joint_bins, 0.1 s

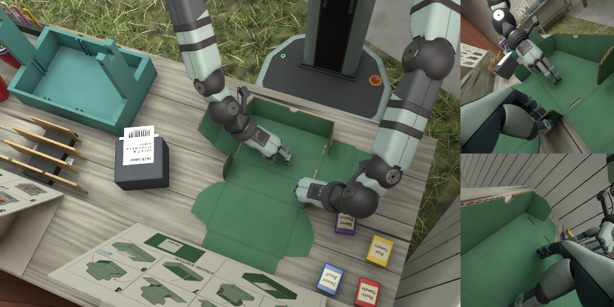R joints 103 11 30 80 -8 -23 -84, 522 -18 12, 1 4 -100, 12 99 4, 81, tips 13 -12 103, 20 90 104, 5 90 105, -8 34 56. L joints 90 9 30 32 -16 -70 -77, 598 112 50, -16 0 -99, -2 100 1, 11, tips 18 -28 105, 18 -51 105, 3 -52 105, -8 -34 55. Torso joints 677. Base. Camera 920 149 1111, -30 -22 -93, -36 93 -10

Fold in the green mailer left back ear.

128 128 128 128 128 128 128 233 128 128 128 128 128 128 128 128 128 128 128 128 128 128 128 128 128 128 128 28 126 127 128 129 129 128 129 129 128 128 128 128 128 128 128 128
